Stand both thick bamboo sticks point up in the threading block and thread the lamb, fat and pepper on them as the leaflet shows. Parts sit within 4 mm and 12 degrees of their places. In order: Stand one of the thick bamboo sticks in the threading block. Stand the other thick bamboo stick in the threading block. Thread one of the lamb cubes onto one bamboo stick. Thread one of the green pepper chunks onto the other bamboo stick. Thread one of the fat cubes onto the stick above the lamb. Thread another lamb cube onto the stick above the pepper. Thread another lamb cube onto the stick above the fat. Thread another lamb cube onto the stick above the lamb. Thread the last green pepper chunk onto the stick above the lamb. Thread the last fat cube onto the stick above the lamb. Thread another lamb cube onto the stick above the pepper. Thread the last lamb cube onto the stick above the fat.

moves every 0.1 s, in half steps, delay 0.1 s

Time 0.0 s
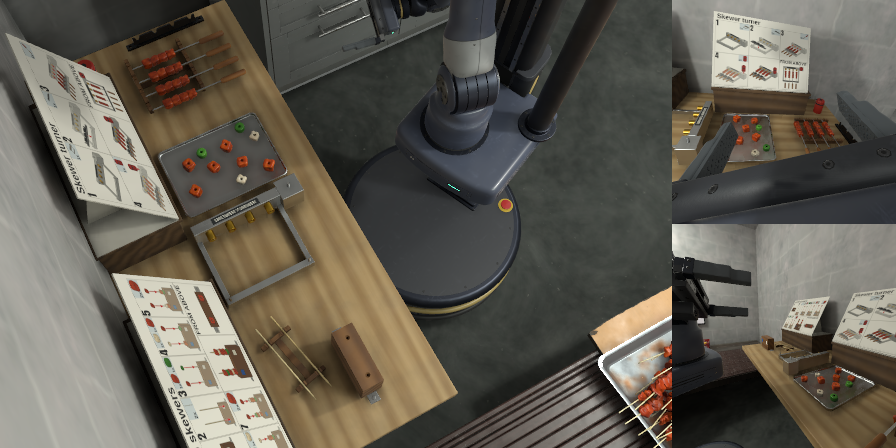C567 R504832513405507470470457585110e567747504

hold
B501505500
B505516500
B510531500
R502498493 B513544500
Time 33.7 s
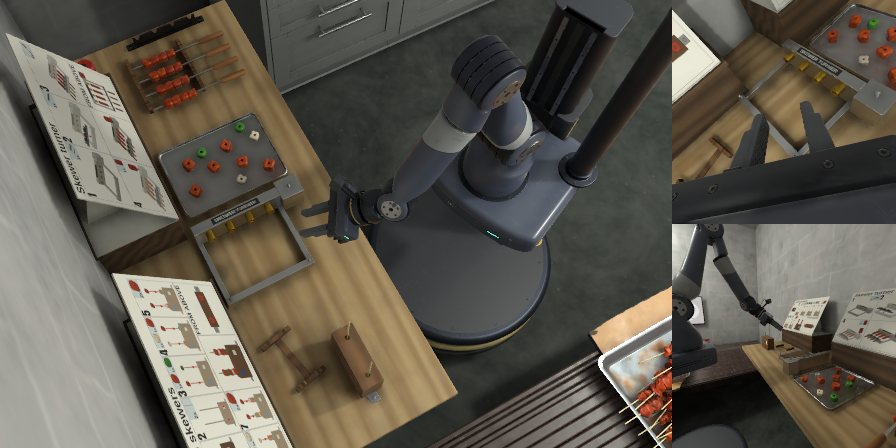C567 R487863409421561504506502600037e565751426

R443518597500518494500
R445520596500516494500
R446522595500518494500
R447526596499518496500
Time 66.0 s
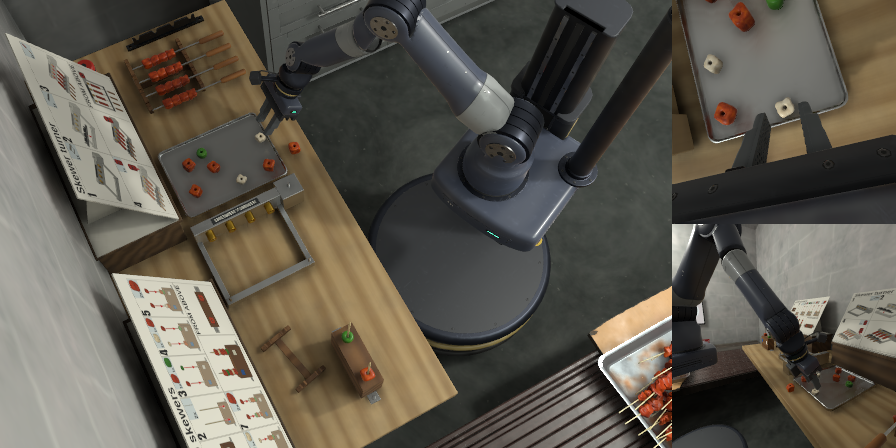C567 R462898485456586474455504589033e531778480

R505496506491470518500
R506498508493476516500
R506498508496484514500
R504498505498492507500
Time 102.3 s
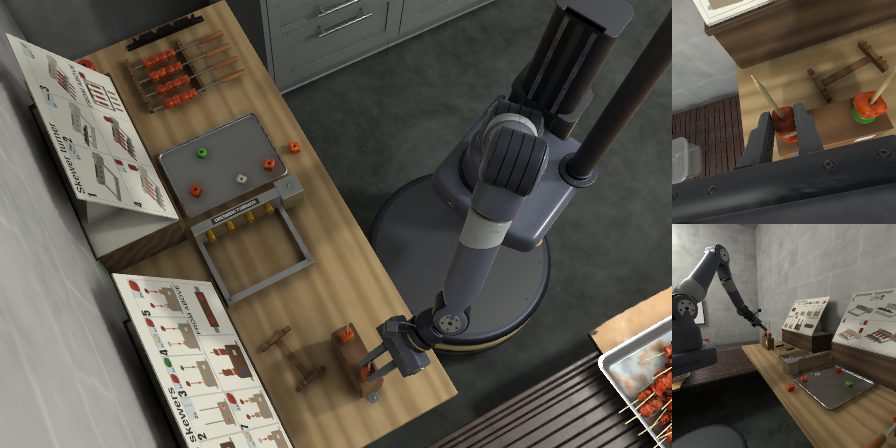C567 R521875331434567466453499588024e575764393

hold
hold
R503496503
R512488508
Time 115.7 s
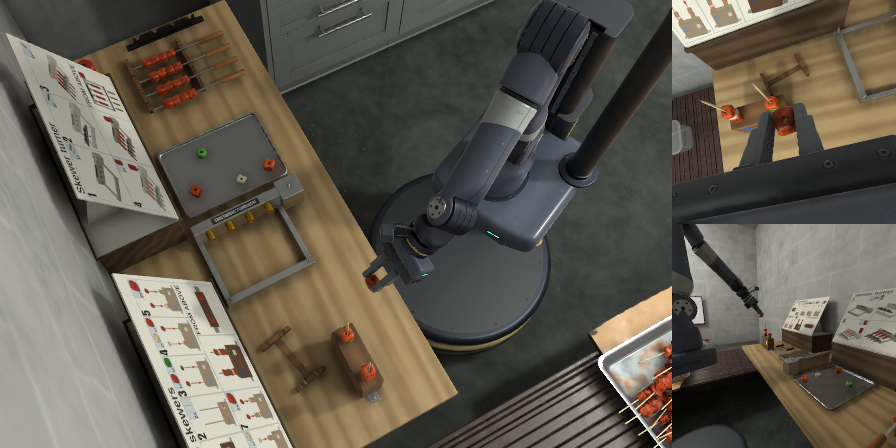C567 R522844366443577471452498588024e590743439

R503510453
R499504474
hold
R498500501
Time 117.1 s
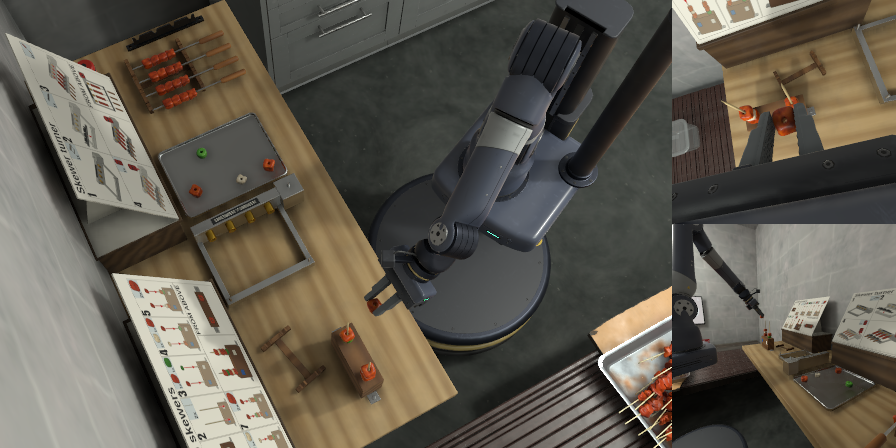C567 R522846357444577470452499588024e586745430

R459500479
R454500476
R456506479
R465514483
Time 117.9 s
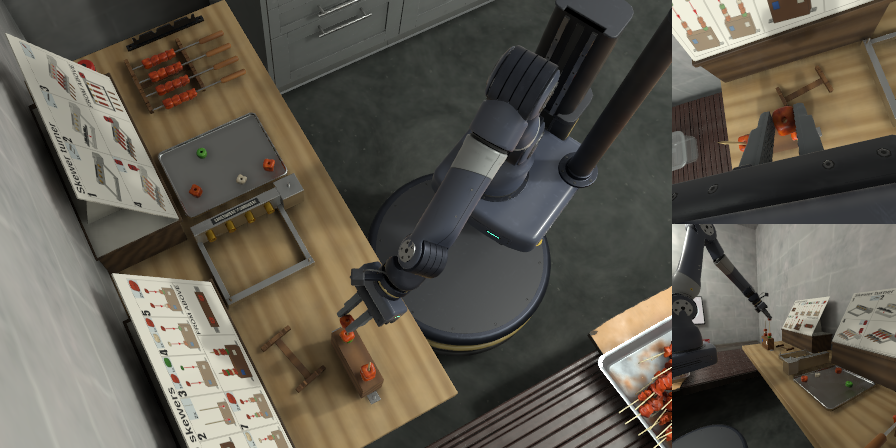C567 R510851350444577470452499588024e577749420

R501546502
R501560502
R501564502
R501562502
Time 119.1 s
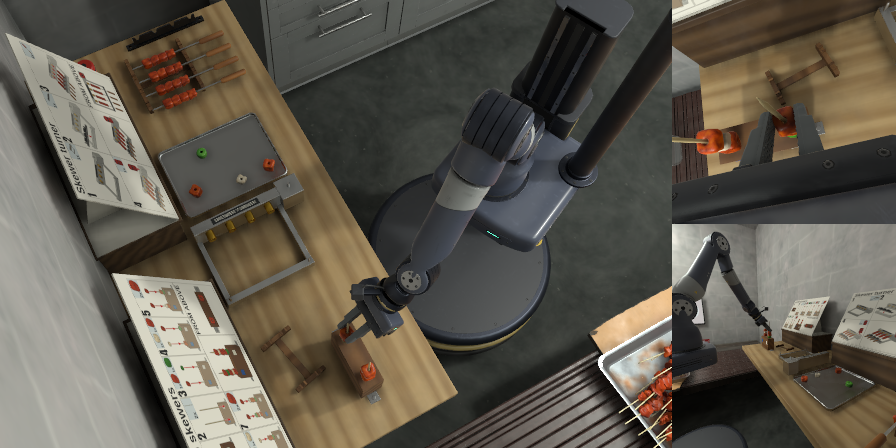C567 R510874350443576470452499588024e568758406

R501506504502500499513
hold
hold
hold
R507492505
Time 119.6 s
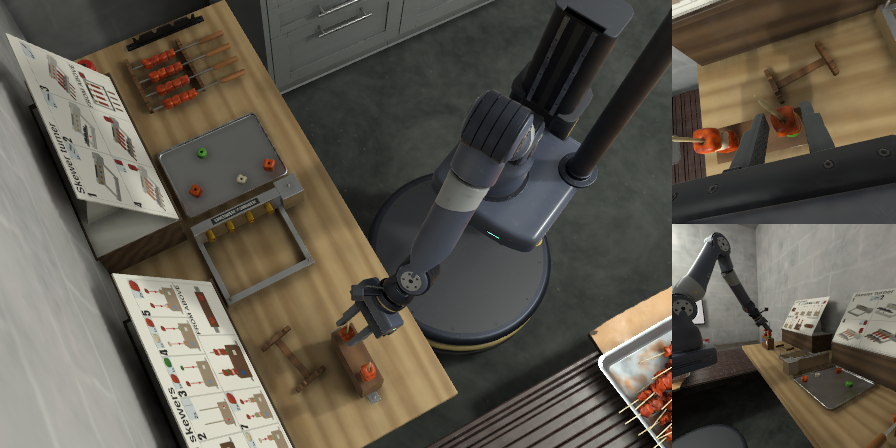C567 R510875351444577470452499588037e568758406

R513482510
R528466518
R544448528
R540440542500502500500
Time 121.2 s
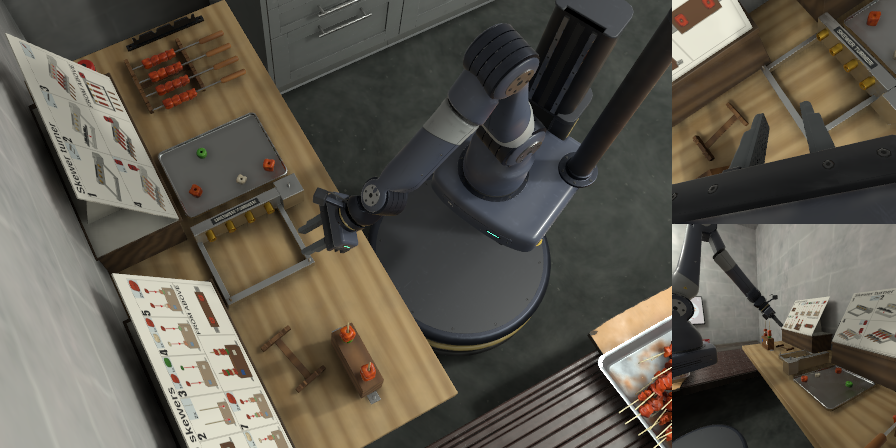C567 R487860397434574492486498599037e569749430

R427514582501526504500
R432516581501526504500
R433518582500526506500
R434520584498524504500
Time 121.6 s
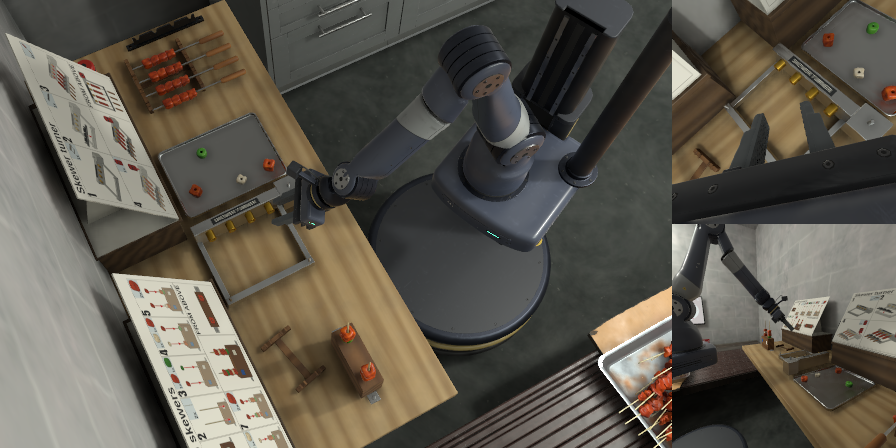C567 R474862413431573504502497600037e558752432

R436522582500524503500
R437526584501526504500
R440530584501526504500
R442530583501526504500
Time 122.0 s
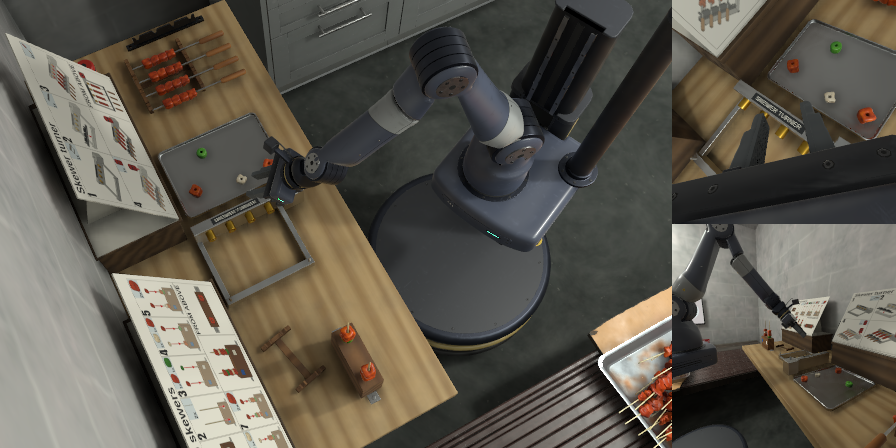C567 R458868433432571518523498597037e547758435

R442532583501526504500
R445536580501522504500
R445544577500520503500
R444552567500516503500
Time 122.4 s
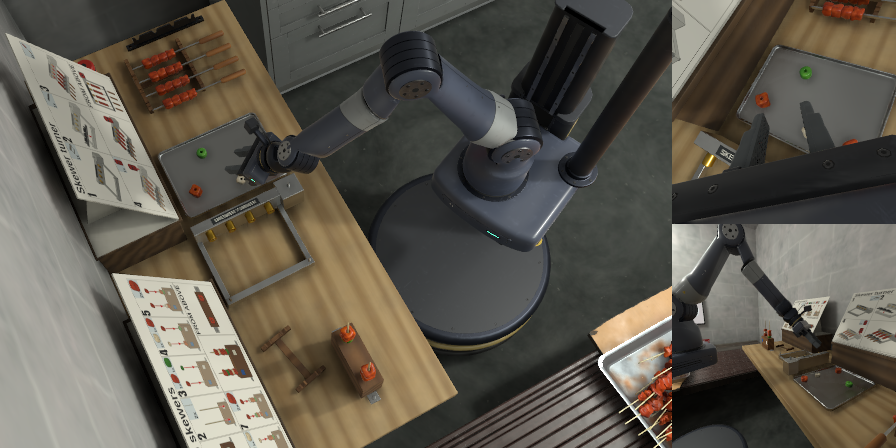C567 R446876452434569530541498591037e534767440

R445562559500512503500
R450566547501508502500
R459566532501504502500
R469556519
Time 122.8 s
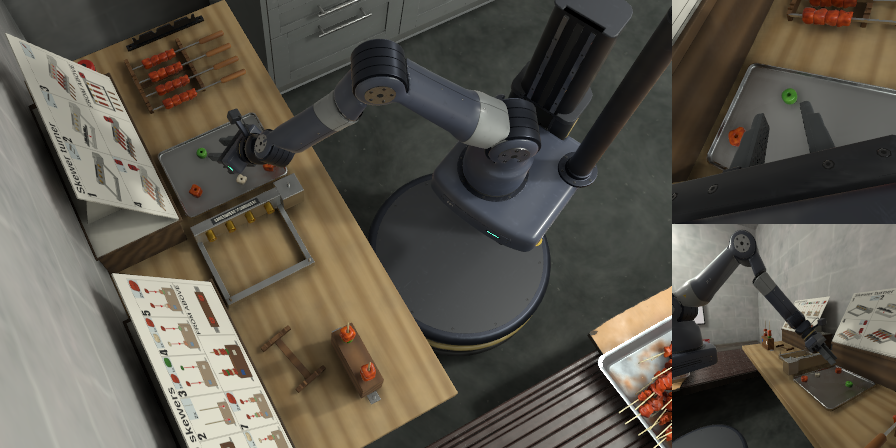C567 R436887464437568536549499587037e522780445

R481536508
R490518503
hold
R500500500
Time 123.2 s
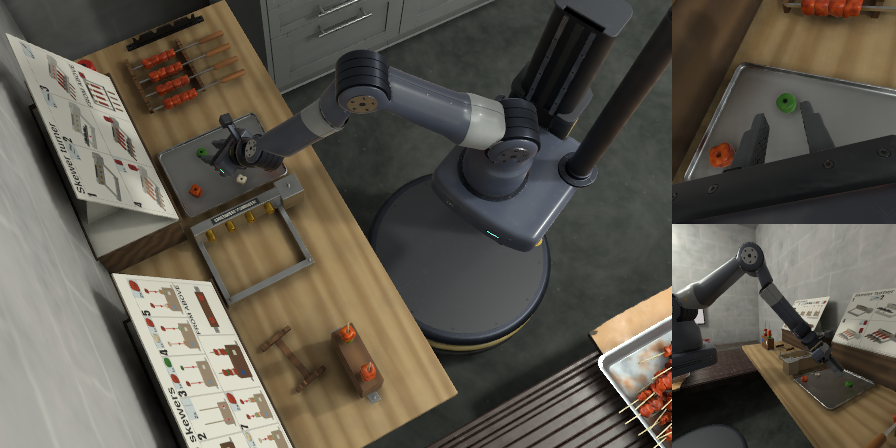C567 R429898468437568537550499587037e516789447

hold
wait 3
R503496497
hold
R504498499
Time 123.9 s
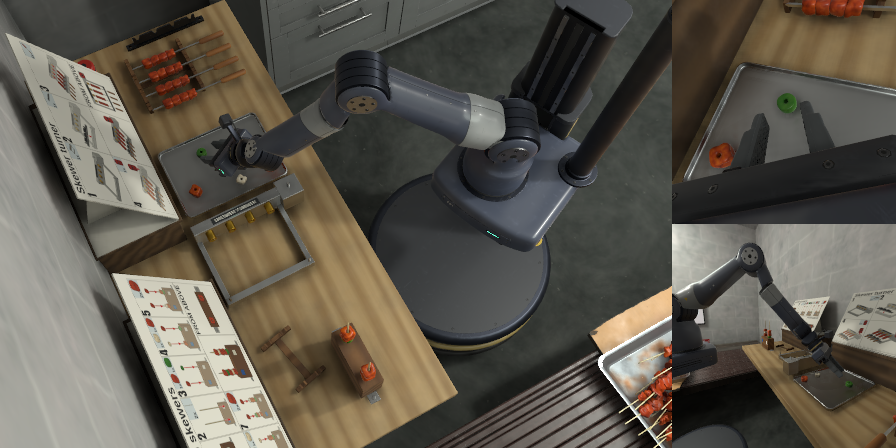C567 R429898468437568537550499587037e516789447

hold
hold
R495504504
R486512509
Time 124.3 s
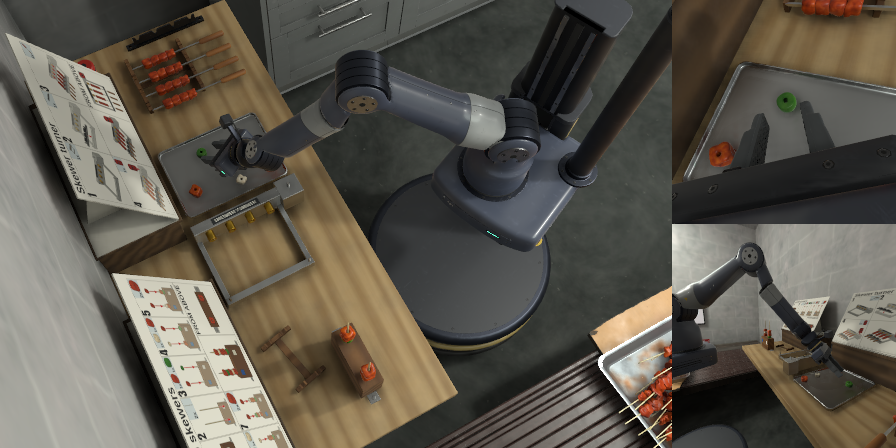C567 R430898468437568537550499587037e516789447

R479522515
R474528519
R477526516
R482518510
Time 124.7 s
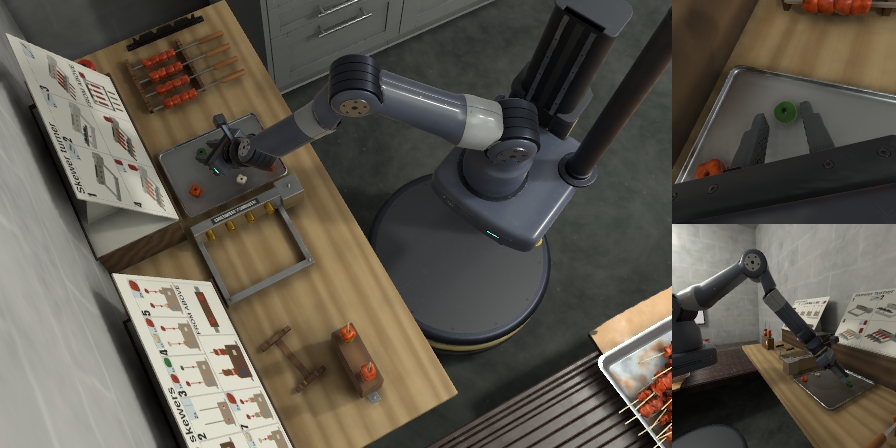C567 R425904472437568537550499587037e513795449

R488512507
R491508505
R495502504
hold
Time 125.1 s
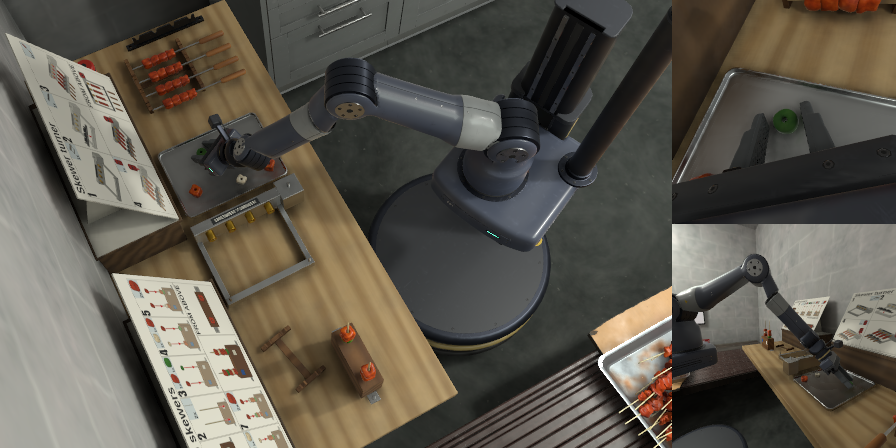C567 R422906473437568537550499587037e511799450

hold
hold
R502500499500500500493
hold
R503498500500500500493
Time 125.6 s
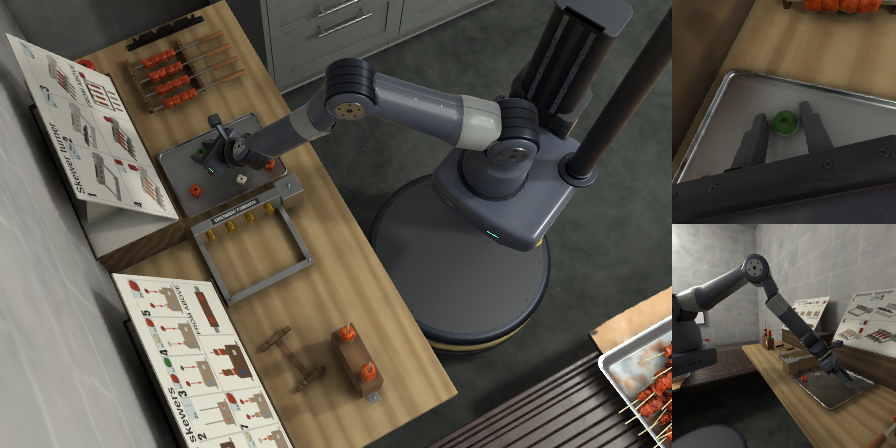C567 R422906473437568537550499587035e511800450

hold
R501498502500500500493
R500498500
hold
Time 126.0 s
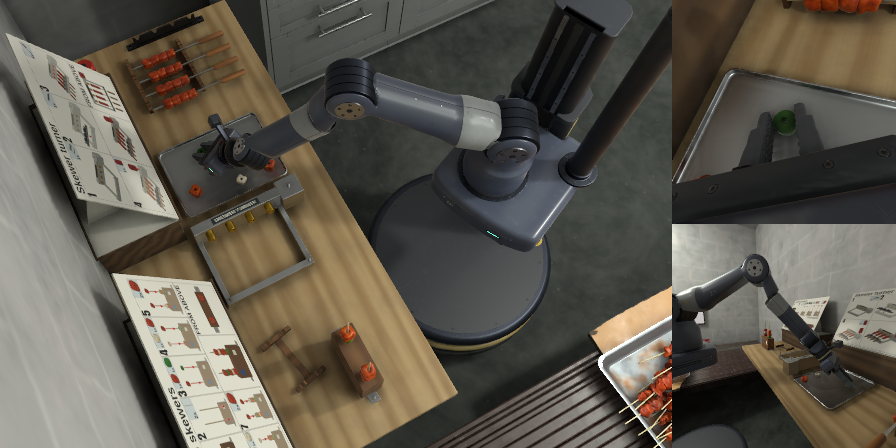C567 R422907473437568537550499587024e511800450

hold
R503490500500500500493
R503474500500500500504
R505450496
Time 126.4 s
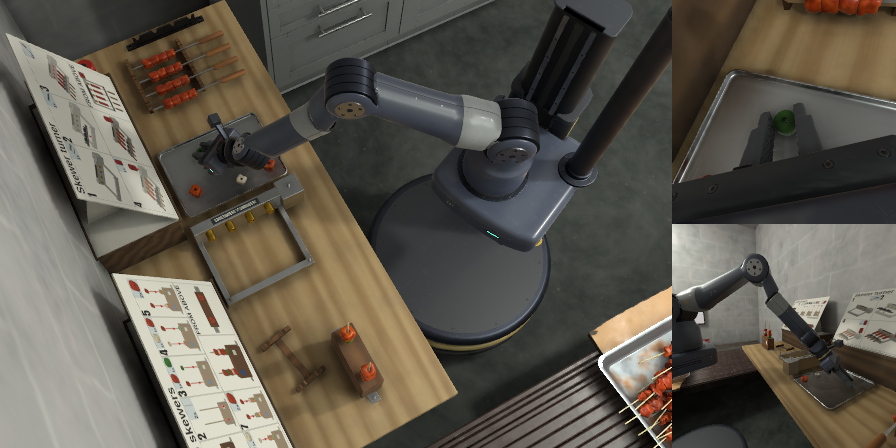C567 R422906473437568537550499587023e511799450

R508422491
R517408480500498500500
R530408464500496500500
R543422448500492500500
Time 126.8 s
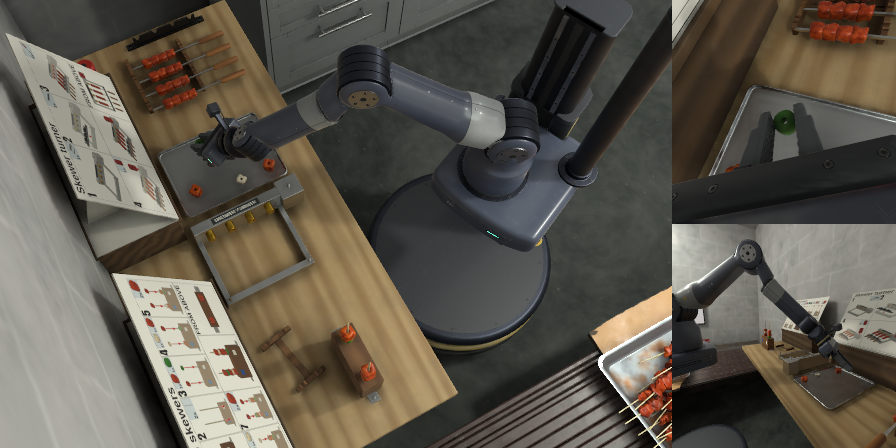C567 R424889470436568536549499587023e517788449

R553434435500488500500
R557446428500484500500
R558454426500482500500
R562456422500480500500
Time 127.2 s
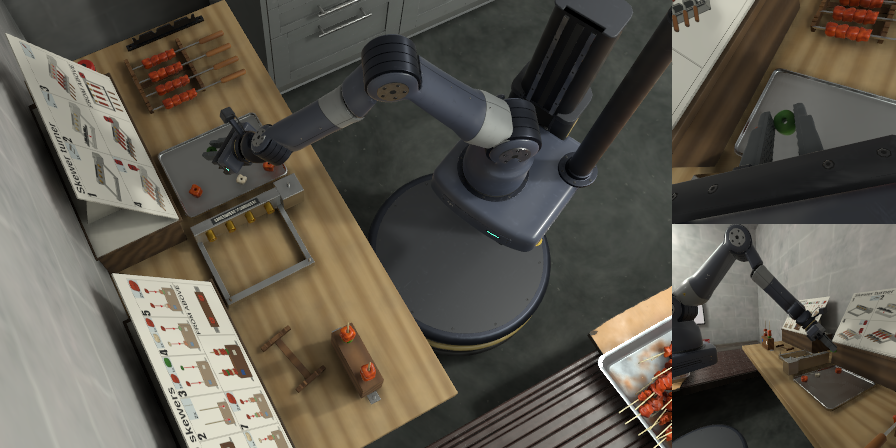C567 R435875455433568530540499592023e528773443

R562460422500480500500
R561460423500480500500
R564460420499480498500
R565462422499480498500
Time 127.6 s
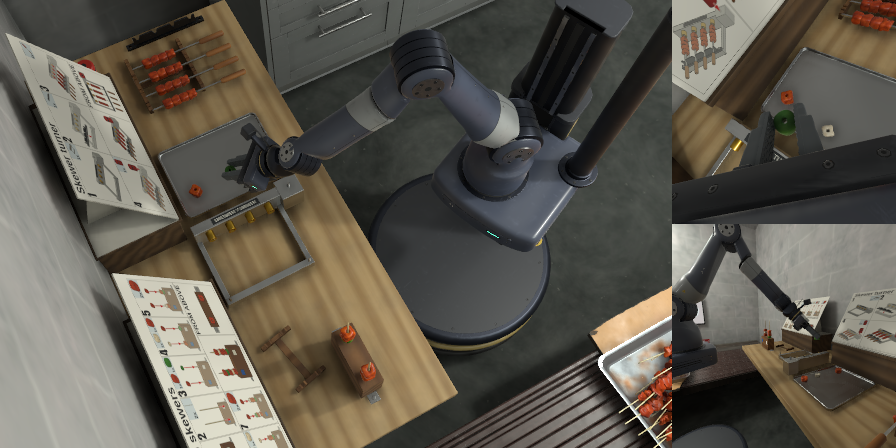C567 R447866438429567520526499597023e540762438

R568464422500480500500
R566468424500480500500
R566468424500480500500
R569470424499480498500
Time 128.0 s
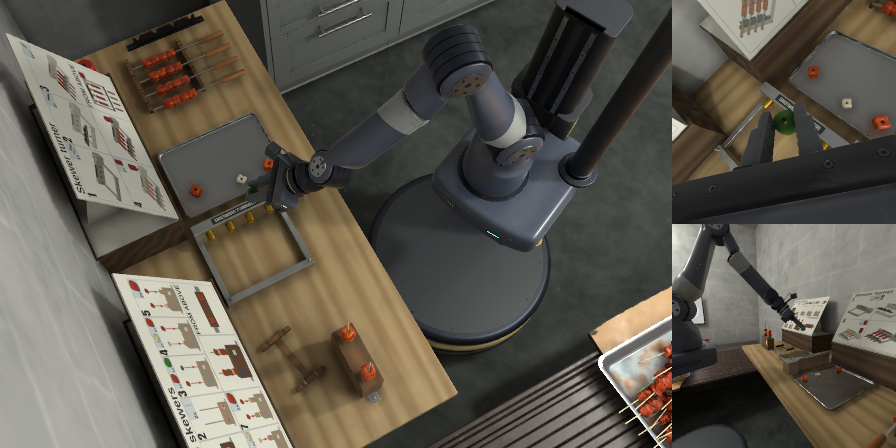C567 R461859421427568509511499599023e553754434

R571472422499480498500
R571474422500478500500
R572476424500478500500
R574478423500480500500
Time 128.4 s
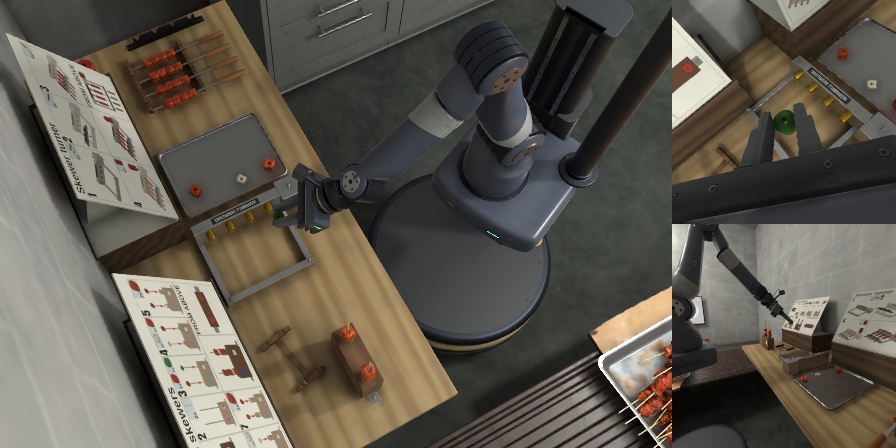C567 R474853406426568499498499600023e566749432

R574478423499480498500
R573482426499478498500
R575484427500478500500
R578486425500480500500
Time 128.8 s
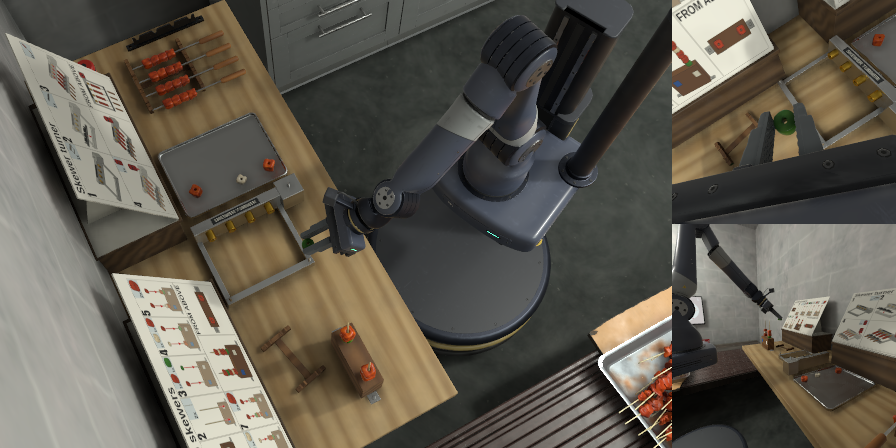C567 R492848387428568487481499598023e576746432

R578486425499480498500
R577490427499478498500
R580490428500478500500
R580492428500480500500
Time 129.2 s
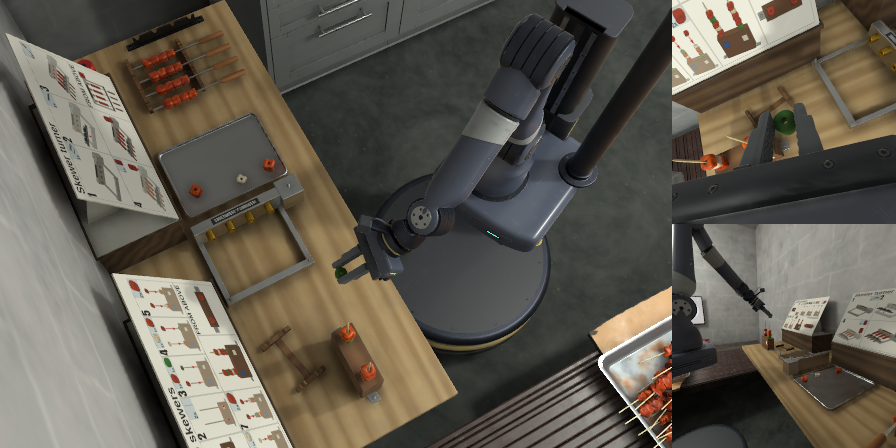C567 R508846371430568476466498594023e583745432

R578492425499482498500
R574494423499486498500
R565498419500490500500
R552504415500492500500
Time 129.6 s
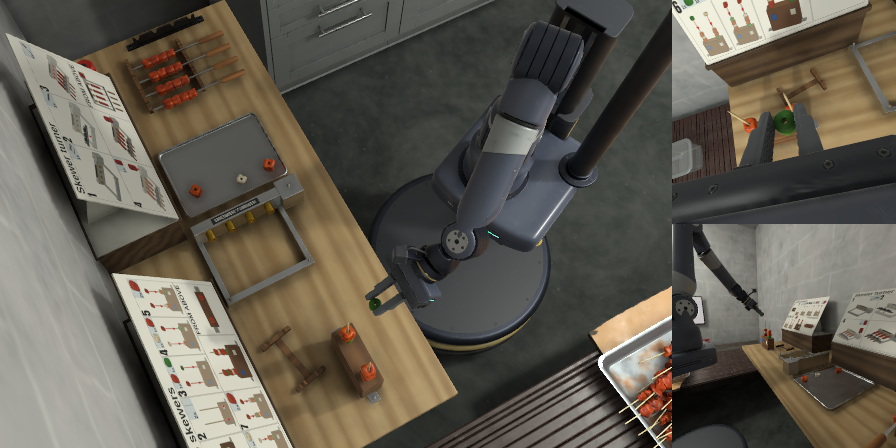C567 R522844356433568469456499590023e587745430

R533508418
R517510433
R505508456499498498500
R499504477
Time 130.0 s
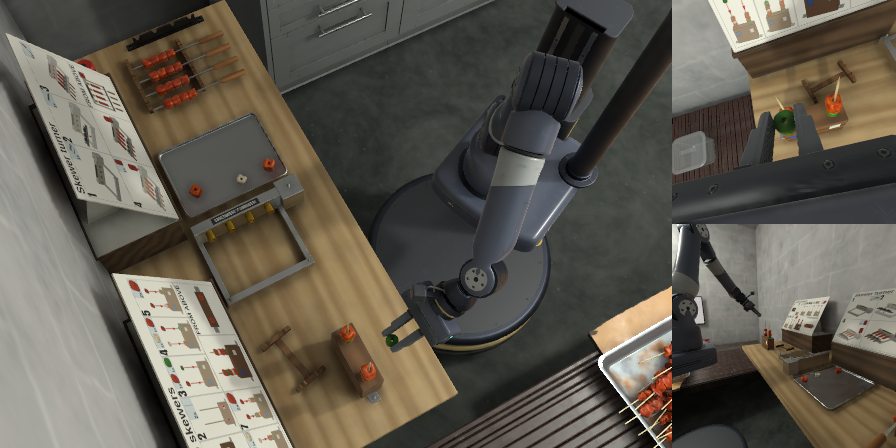C567 R530846338434568467453498588023e587748418

R498500491
hold
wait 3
R498498504
R497500505
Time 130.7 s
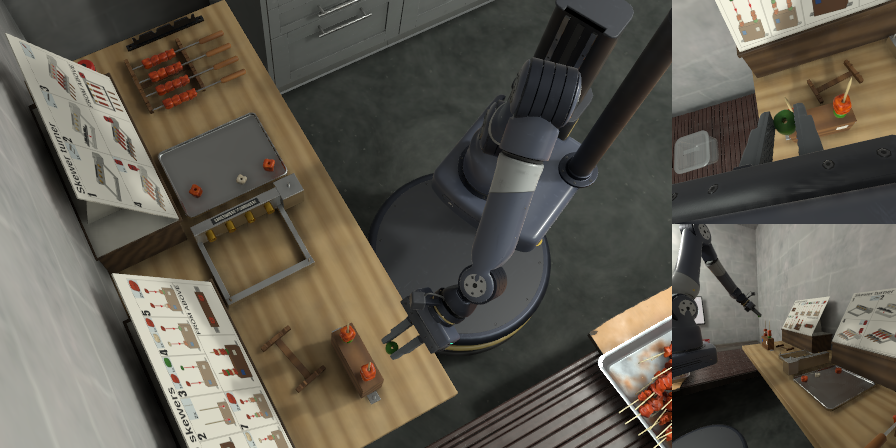C567 R530847336435568466452499588023e586749416

R498500504
hold
hold
R488498495
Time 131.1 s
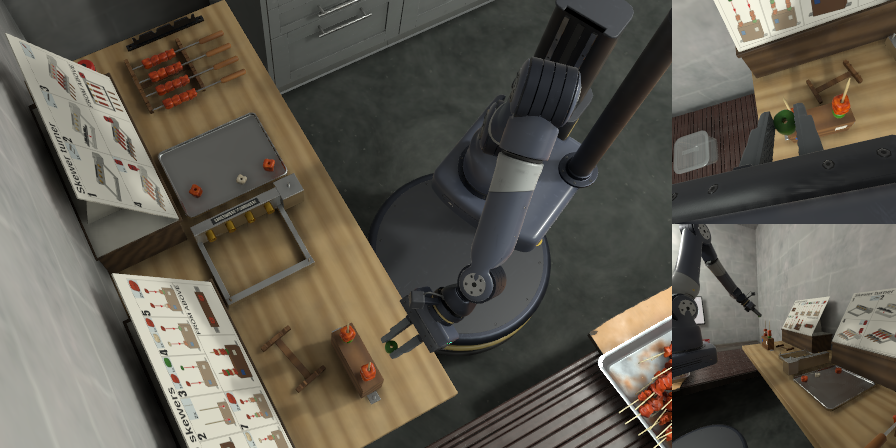C567 R530847336435568466452499588023e586749416

R473498486
R462500480
R458500478
R467510483
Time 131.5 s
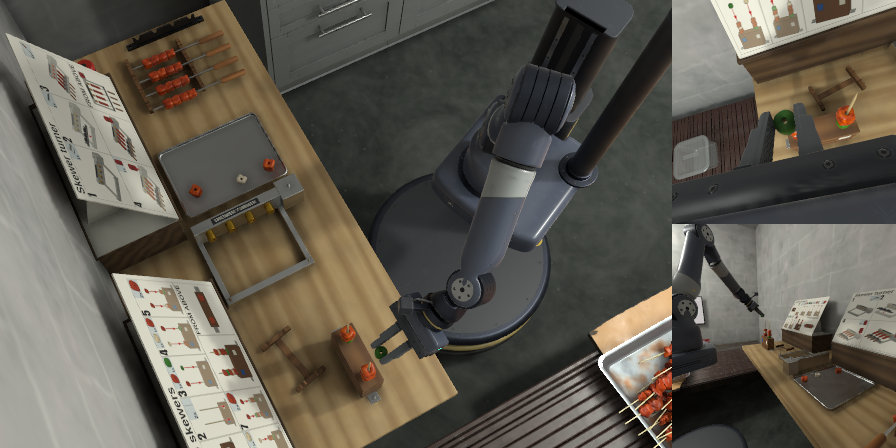C567 R525847334435568466453499588023e584750413

R479518491500500503500
R492526496
R497528500
R500536503
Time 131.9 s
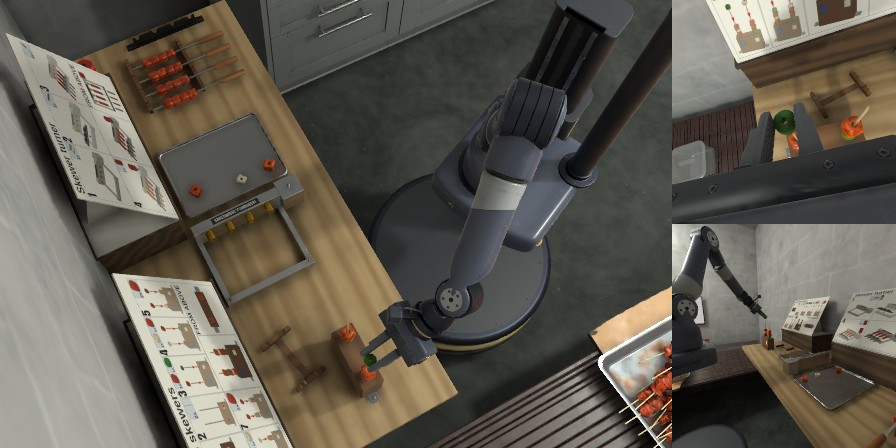C567 R520851331434567466453498588023e581753409

R501542504
R503552503
R501554502
R503550503
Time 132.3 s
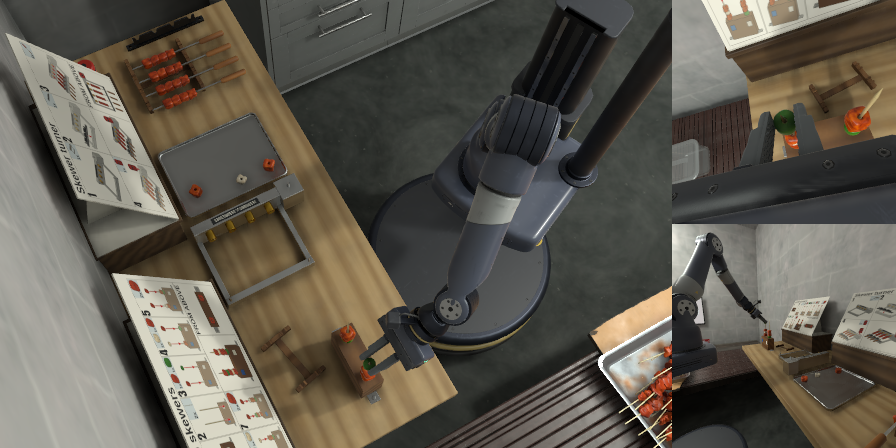C567 R520861331434567466452498588023e578756403

R503540503
R503526503
R501518502
hold
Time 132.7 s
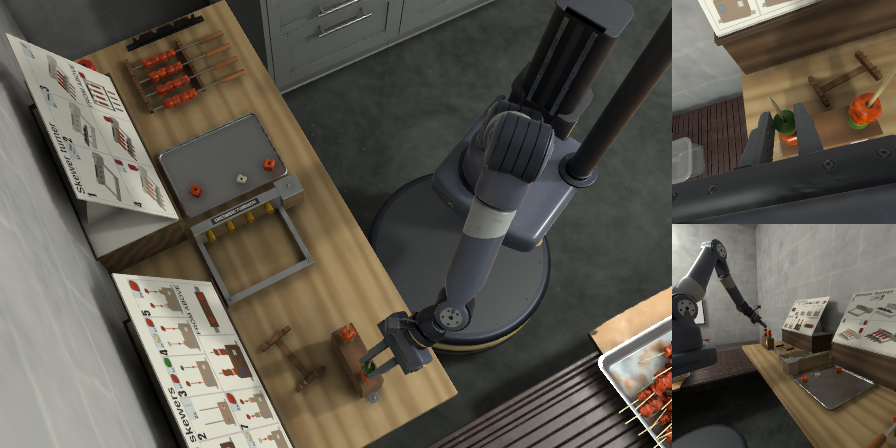C567 R521869331434567466452498588023e577760397

R500502503
R500498503
hold
hold
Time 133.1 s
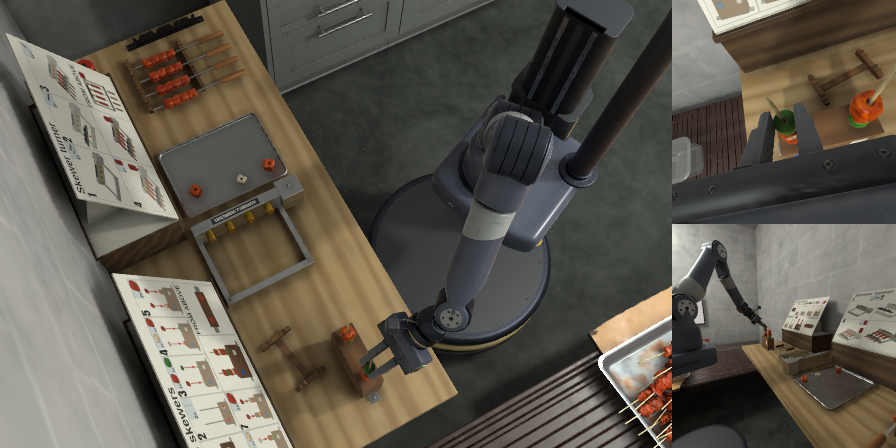C567 R521870331434567466452498588023e576761397

R498498501499500498514
hold
R500498503500500500500
hold
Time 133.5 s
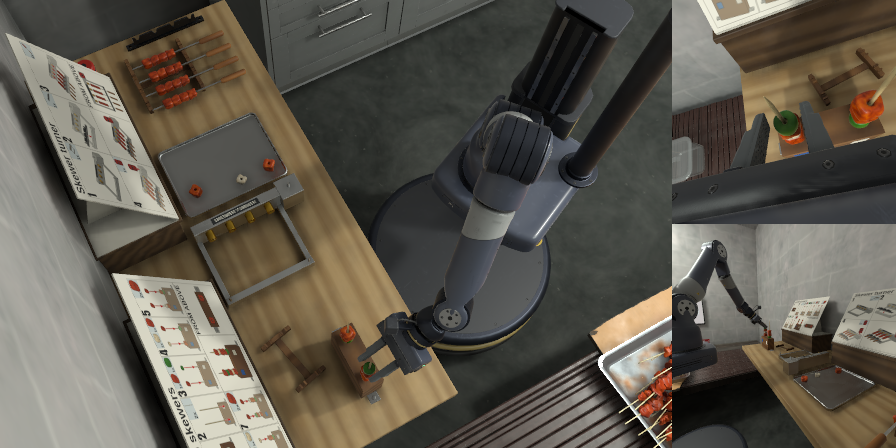C567 R521870331435567466452499588037e576761397

R503498503
R512490508
R525480518
R540466532
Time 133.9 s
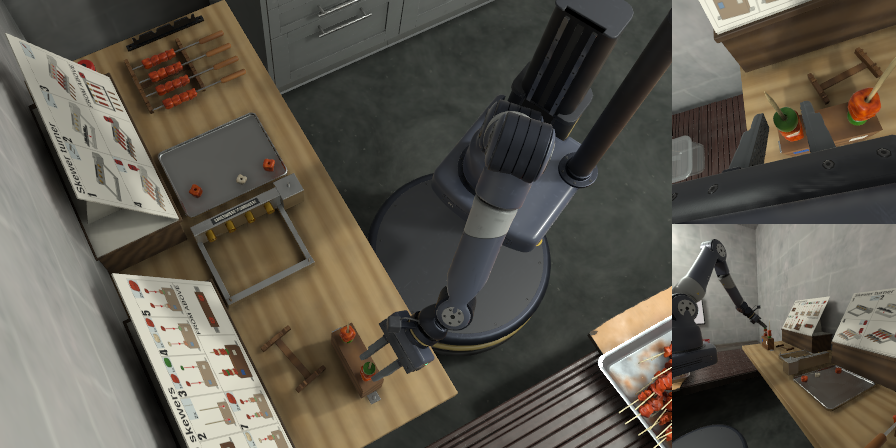C567 R522869332435567466452499588037e577760397

R541456546
R520460567502498499500
R486470582503498497500
R457480588506494495500
